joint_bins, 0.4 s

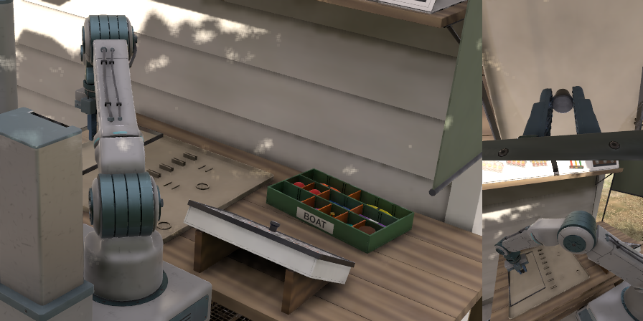R joints -50 51 -1 67 1 62 45, 480 491 86, 0 0 -100, 7 -100 0, 21. Torso joints 477. Base. Camera -867 -867 895, 76 51 -41, 58 -81 7

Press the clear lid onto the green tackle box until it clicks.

164 100 138 173 121 113 60 0 128 128 128 128
